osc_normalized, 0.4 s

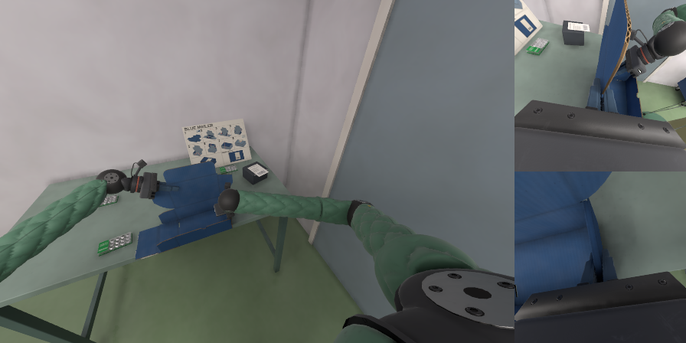R 712 -109 895, 54 1 -84, 2 -100 0, 9. L 780 79 1049, 3 -89 -45, -100 -2 -3, 3. Base. Camera 142 -32 1528, 75 -31 -58, -38 -93 0

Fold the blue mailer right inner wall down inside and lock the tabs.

[-0.002, 0.000, -0.001, 0.010, 0.032, 0.008, 0.85, 0.000, 0.000, 0.000, 0.000, 0.000, 0.000, 1.00, 0.000, -0.001, -0.001]
